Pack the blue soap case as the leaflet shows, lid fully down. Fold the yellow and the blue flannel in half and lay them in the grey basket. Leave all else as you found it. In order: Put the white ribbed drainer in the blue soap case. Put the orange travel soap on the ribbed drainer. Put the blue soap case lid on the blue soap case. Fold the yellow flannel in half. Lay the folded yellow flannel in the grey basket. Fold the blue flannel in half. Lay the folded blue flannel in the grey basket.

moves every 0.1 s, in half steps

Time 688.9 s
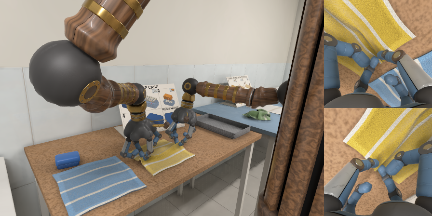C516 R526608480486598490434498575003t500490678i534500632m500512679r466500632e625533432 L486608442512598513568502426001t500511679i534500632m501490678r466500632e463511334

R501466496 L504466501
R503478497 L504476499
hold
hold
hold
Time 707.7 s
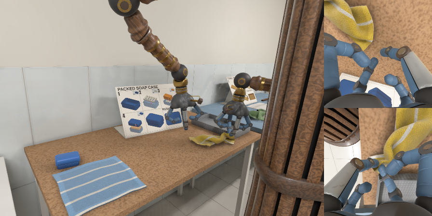C516 R597602501493600502499498600003t500490679i534500632m501512679r466500632e695530451 L535594499517598502502501400015t500522680i534500632m500487677r466500632e468458440

Lt500512501m500493500
Lt500512501m500493500
Lt500512500m500493500
Lt500512500m500493500
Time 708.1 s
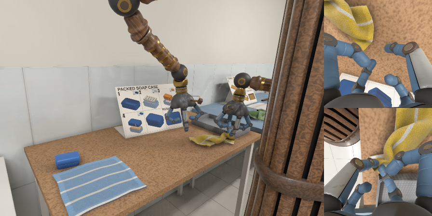C516 R597602501493600502499498600003t500490679i534500632m501512679r466500632e695530451 L535594499517598502502501400038t500537681i534500632m500479677r466500632e467458440

Lt500510499m500493500
Lt500504498m500493500
Lt500499497m500492500
Lt500496497m500491501
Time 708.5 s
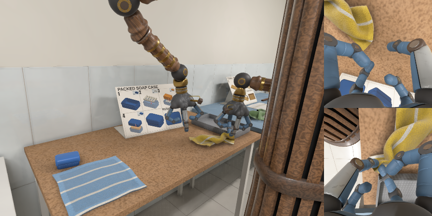C516 R597602501493600502499498600003t500490679i534500632m501512679r466500632e695530451 L535594499517598502502501400051t500542679i534500632m500471676r466500632e467458440

L505498497498498500500t500496498m500490502
R508498498500498500500 L517502492494488499500m500489502
R512498499500496500500 L528508490489478496500m500491502
R513498501500496500500 L536512488487472495500m500494501
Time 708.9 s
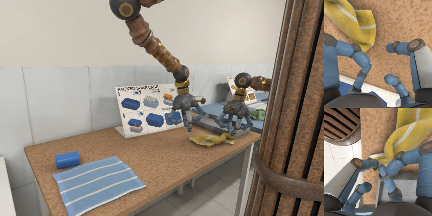C516 R599602501493600502497498600003t500490679i534500632m501512679r466500632e695530451 L539595498519598498513495401060t500539677i534500632m500459679r466500632e469461440

R513498501 L540512487485470495500
R514498499500496500500 L540512487485470495500e510524518
R514500499 L540512487485470495500e507512533
R515500501500496500500 L538512488485470495500e511520520
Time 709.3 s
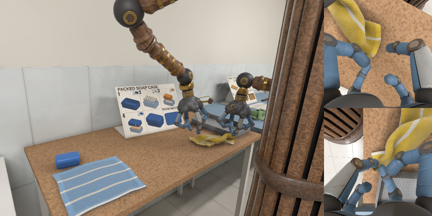C516 R601602501493600502495498600003t500490679i534500632m501512679r466500632e697530449 L547597496524597492532484407062t500539677i534500632m500458679r466500632e471467443

R515500501 L538514488485470495500e515530501
R512498499500496500500 L538512488485470495500e515534495
R512498499 L538512488485470495500e510522510
R512498499500498500500 L534510489487474495500e505508523
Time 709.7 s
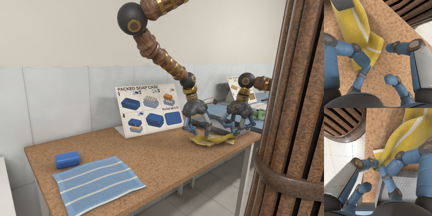C516 R603602502493600501492498600003t500490679i534500632m501512679r466500632e698530449 L556601493531594486554471421062t500539677i534500632m500458679r466500632e474473443

R510498500498498500500 L527508490491480496500e506506517
R506498499 L515504493495490497500
L507500496498496498500
hold
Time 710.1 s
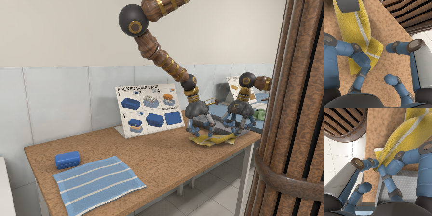C516 R604602503493600500491499600003t500490679i534500632m501512679r466500632e699530449 L559602492533593485559467426062t500539677i534500632m500458679r466500632e475474445

hold
hold
hold
L500510498
L500522498
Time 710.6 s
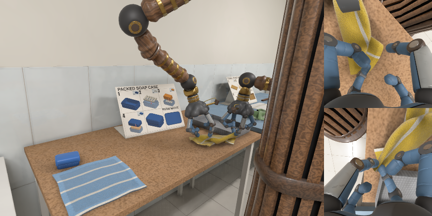C516 R604602502493600500491499600003t500490679i534500632m501512679r466500632e699530449 L559603492533593485559467426062t500539677i534500632m500458679r466500632e475475445

L502526498502502500500
L502526500
L502524500
R502500498 L500522500
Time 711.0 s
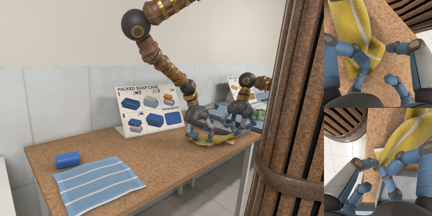C516 R604602502493600500491499600003t500490679i534500632m501512679r466500632e699530449 L559609492533593485558467426062t500539677i534500632m500458679r466500632e477478446

R493500504 L489512506502502500500
R482500510 L479504515502504502500
R476498513502500500500 L472502520503504503500
R477498515 L474500522
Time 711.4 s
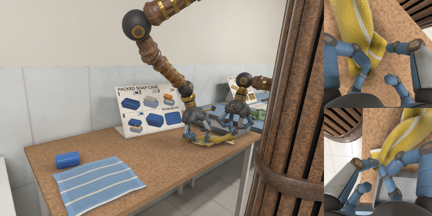C516 R601602505493600501491499600003t500490679i534500632m501512679r466500632e697529454 L555611495532594486557469424059t500539677i534500632m500460678r466500632e477478448

R476498513 L474498520502502502500
R476498513 L473500518504504501500
R476498513 L476500520504504501500
R476498513 L476498520503504503500
